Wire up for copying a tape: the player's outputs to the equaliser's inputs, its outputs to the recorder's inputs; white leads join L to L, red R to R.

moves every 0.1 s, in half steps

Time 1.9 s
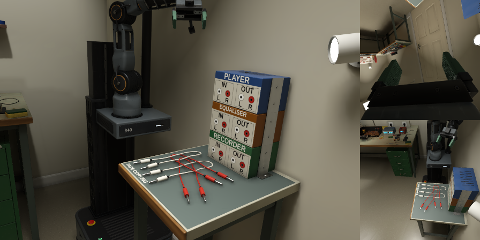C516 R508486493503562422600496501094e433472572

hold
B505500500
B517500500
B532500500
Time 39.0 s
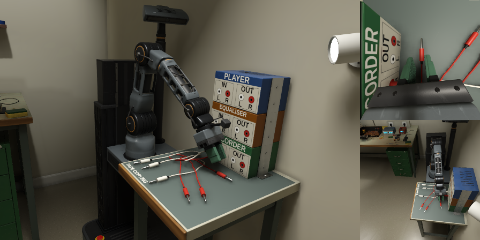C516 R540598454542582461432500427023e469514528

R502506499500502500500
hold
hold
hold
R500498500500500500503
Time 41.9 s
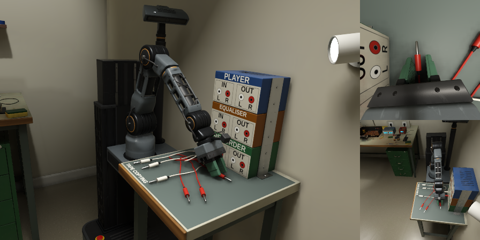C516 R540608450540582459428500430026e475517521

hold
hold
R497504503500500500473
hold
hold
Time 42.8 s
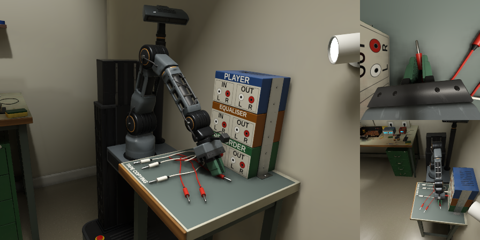C516 R540608450541581459428500430012e475516522

hold
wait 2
R497484500
R496460501
R495420504
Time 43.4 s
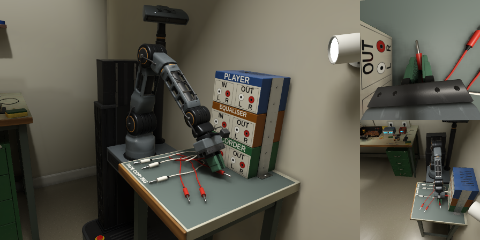C516 R539604450540582459428500430012e473516524

R494392508501498502500
R492378506501492502500
R494384502500484500500
R499416496501470502500
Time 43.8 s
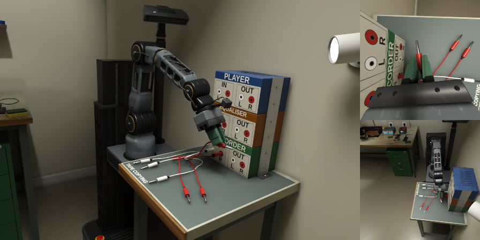C516 R538578452543582463435500424012e465514533

R502450490501456502500
R504474483501446502500
R503482482500442500500
R504482476498438501500
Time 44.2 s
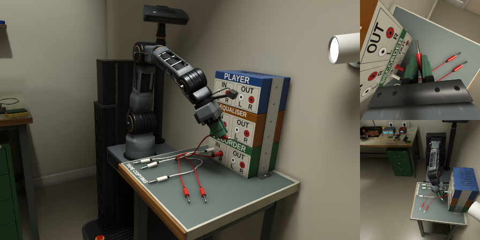C516 R539572448554583483470500405012e467514528

R503480472498434501500
R500478472500432500500
R498480476499430498500
R499484483499430498500
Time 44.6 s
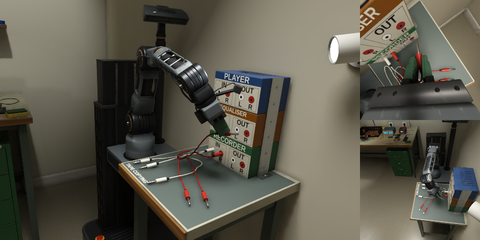C516 R539568443556582508514500401012e472518515

R504490489502432499500
R522504505502444499500
R539518519502458499500
R539520525500476500500
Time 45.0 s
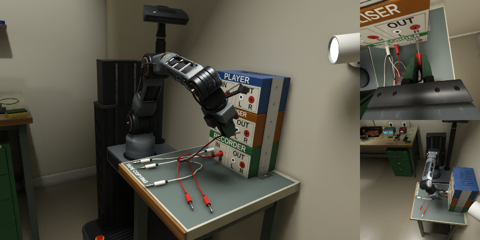C516 R544569445548582532555500417012e479524503

R528514518
R513508510
hold
hold
hold
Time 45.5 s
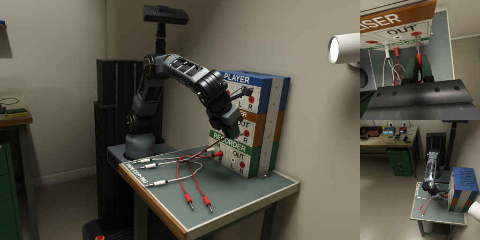C516 R547570446548582533556500417012e481525503

hold
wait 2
R507500502
R511500504500500497500
R515500508
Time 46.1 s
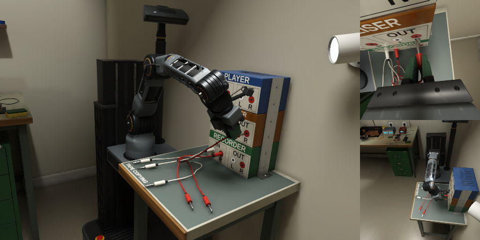C516 R548571447548581533556500417012e481525503

R516500510
R515500508
R511500507
hold
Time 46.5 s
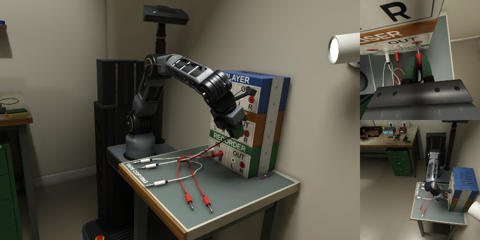C516 R551571449549581533556500417012e482525504

R501498502
hold
hold
R509500505
R517500512
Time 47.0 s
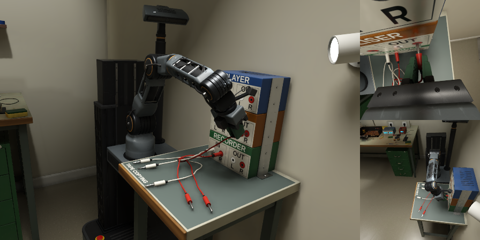C516 R552570449549581533556500417012e482525504

R520500515
R521500516
R520500515
R523500515502498499500
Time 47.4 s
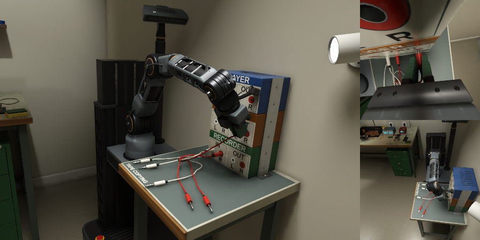C516 R554570451548582532556500417012e483524505

R524500516
R520500515
R515500511
hold
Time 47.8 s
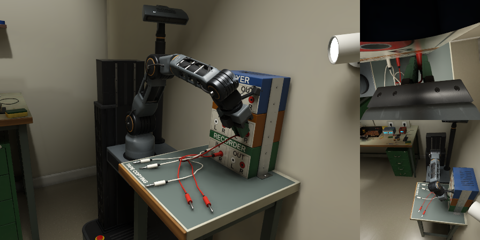C516 R556570452548582532556500417012e484525505

hold
R508500506
R501500502500500500500
R498500501
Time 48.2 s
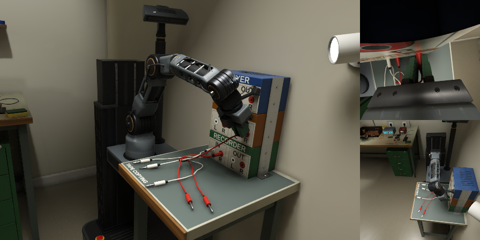C516 R556570452547582532556500417012e484525505

R497500500
hold
R497500500
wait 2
R496500498500500500511
hold
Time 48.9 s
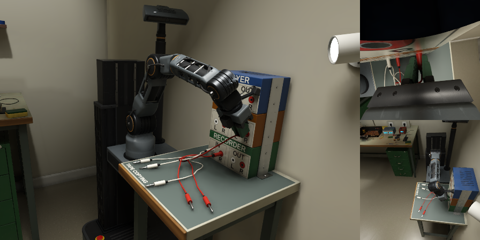C516 R556570452548582532556500417012e483524505

R496498498
hold
R496498498
hold
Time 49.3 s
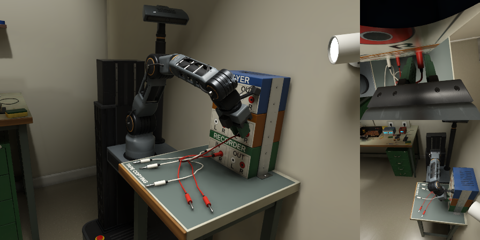C516 R555570452548582532556500417023e483524505

R501500502
hold
R496494498
R487484490
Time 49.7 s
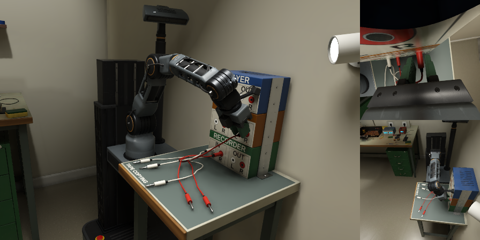C516 R555570452548582532556500417023e483524505

R478476477500508500500
R473476458500522500500
R478490445500540500500
R490510438500554500500
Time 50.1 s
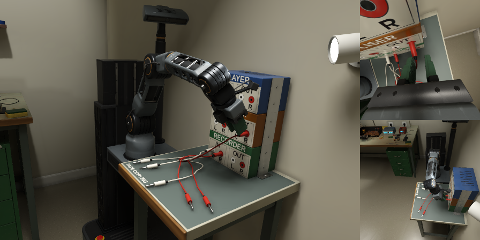C516 R550566444552582524542500409023e481524504

R499526439500562500500
R496530439500566500500
R487530441499566498500
R480532441499566498500
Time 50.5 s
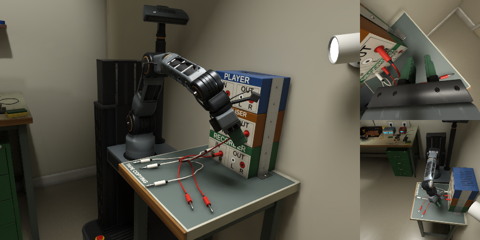C516 R549572430558582498496500400023e479523505

R470534442500564500500
R460534445500562500500
R452534449500562500500
R448534453500562500500
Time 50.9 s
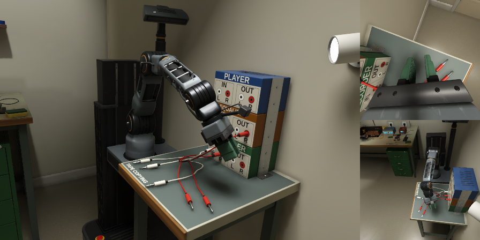C516 R542578420552582475456500410023e477522506

R450534458500560500500
R452534467500556500500
R458534480500552500500
R464532494500550500500
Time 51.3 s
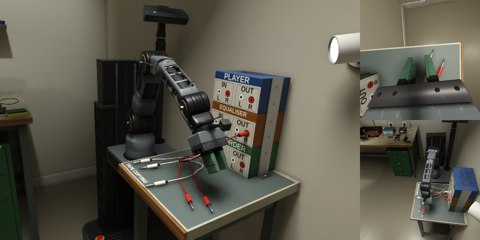C516 R530587411534582454419500441023e476522507

R471530506500546500500
R479530515500542500500
R484530518500536500500
R489532515500530500500
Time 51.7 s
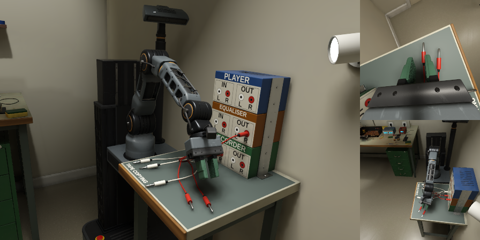C516 R525593414518582446405500468023e477521509

R492530506500522500500
R496526498500512500500
R499518496
R500508497500502500500
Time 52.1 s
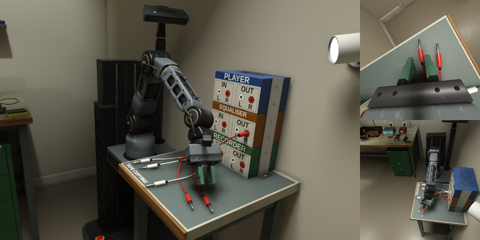C516 R524599414513582444402500478023e478522508

hold
hold
hold
hold
R501518494
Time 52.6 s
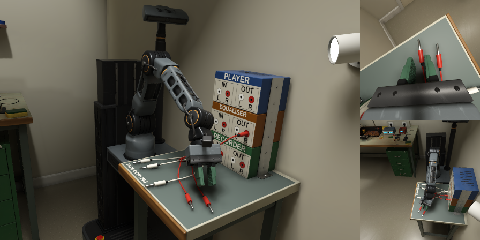C516 R524599414512582443402500479023e478522508

R503534487
R503544485
R501540489
R501528494
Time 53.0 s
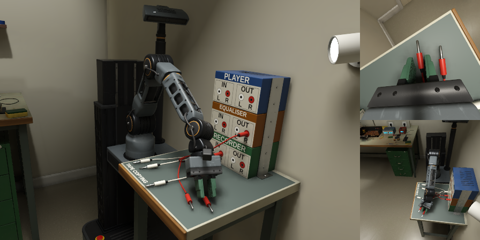C516 R525607411512582444402500479023e481525503

R499514498
R500504500
hold
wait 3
R500504500503500500476
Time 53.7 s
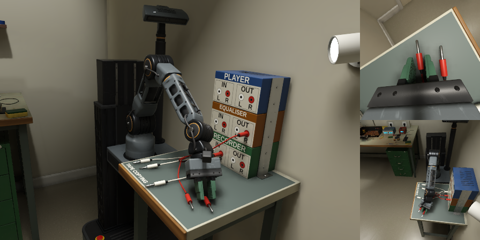C516 R525608411512581443402500479023e481525503

hold
R500504500500500500500
hold
hold
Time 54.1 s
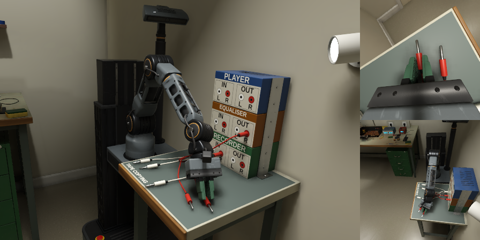C516 R525608411512582444402500479013e481525503

hold
hold
hold
R500486500
R501464502
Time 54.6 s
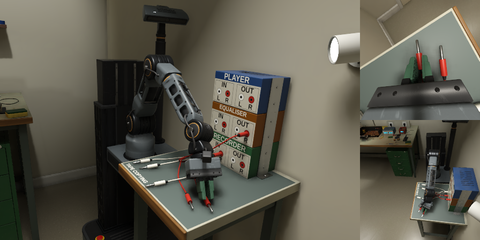C516 R525608411512582444402500479012e481525503

R501432507500494500500
R500416516500486500500
R499428530501472502500
R500452541501462502500
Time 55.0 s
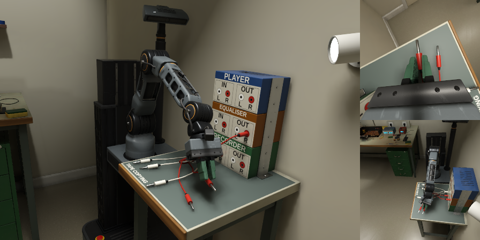C516 R525593415518582446405500468012e476520510

R500466547503456500500
R498470548501454502500
R500472550501452502500
R500470550501450502500
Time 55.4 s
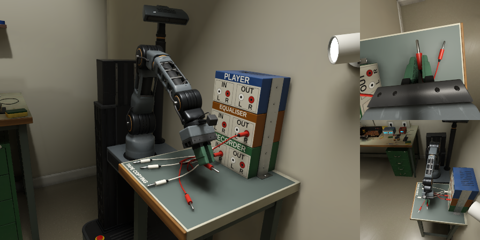C516 R525586425535583456421500438012e470516519

R500468550500446500500
R500466550499444498500
R499466552499440498500
R499464555499438498500
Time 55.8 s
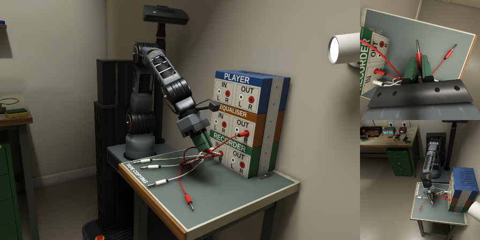C516 R525578436550582473453500412012e466515525

R500466557499436498500
R502472558500434500500
R504480561500432500500
R507484562500430500500
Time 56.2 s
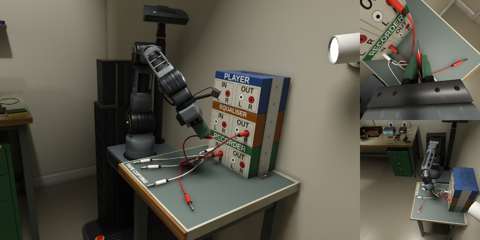C516 R525572449558581499499500400012e465514527

R510490562501430502500
R513496562501434502500
R519500560501444502500
R525500555500456503500
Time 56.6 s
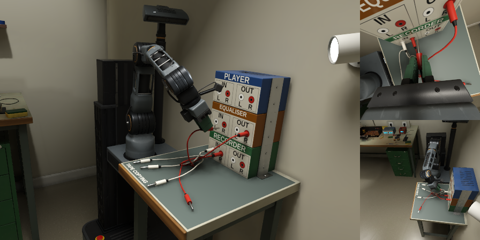C516 R528570463552581526545500411012e466515525

R525502539498472501500
R520502525500488500500
R512502511
hold
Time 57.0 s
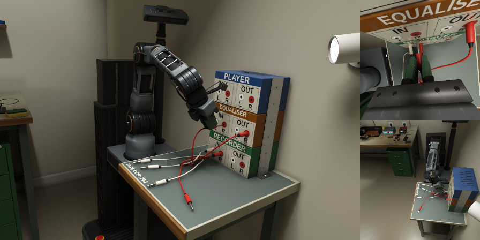C516 R532571469548582532556500417012e467515525

R500500500500500500500
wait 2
R504500502
R509498505
R515498508
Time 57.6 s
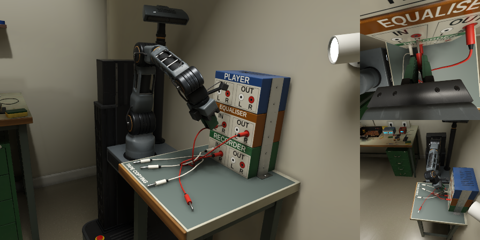C516 R533571469548582532556500417012e468515525

R516500510
R512500508
R508500506
R505500503
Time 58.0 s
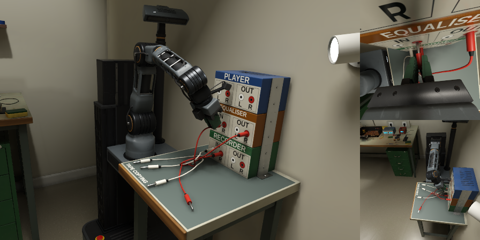C516 R536571471548582532556500417012e468515526

hold
hold
R509500505
R517500512
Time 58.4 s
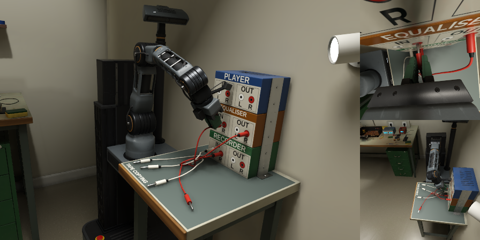C516 R537571472548582532556500417012e468515526

R521500513
R521500513
R521500513
R523500515
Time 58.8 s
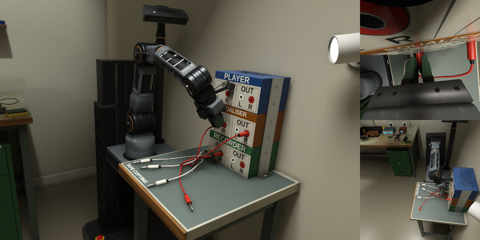C516 R540570474547582532556500417012e469515526

R521500513
R517500512
hold
hold
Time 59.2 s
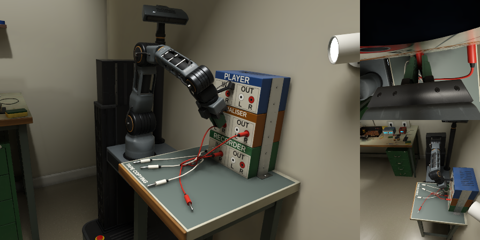C516 R541570474547583532556500417012e469515526

R508500506
R500500503500500500500
R498500501
R497500500
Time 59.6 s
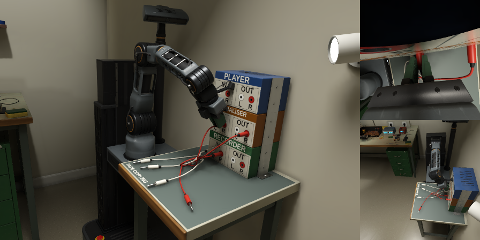C516 R541570474547583531556500417012e468515527

R497500500
hold
R497500500
hold
R496500498500500500512
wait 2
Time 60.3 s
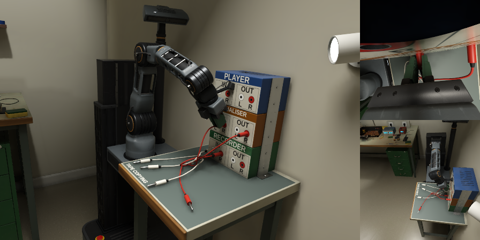C516 R541570474547582532556500417012e468515527

R496500498
hold
R498498501
R500496500
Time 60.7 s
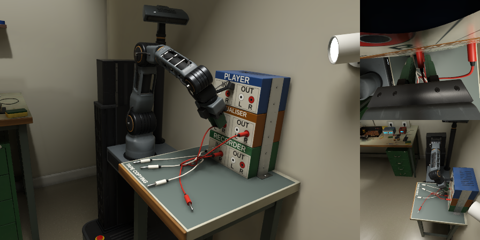C516 R540570474547582532556500417024e468515527

R489488493
R479476484500502500500
R465464474500516500500
R456458466500536500500
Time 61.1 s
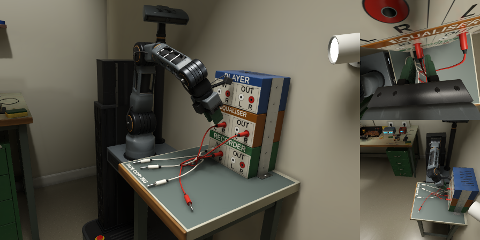C516 R535564470550582527549500413024e467514528

R457462463500552500500
R459472464500564500500
R463480465500568500500
R465480467500566500500
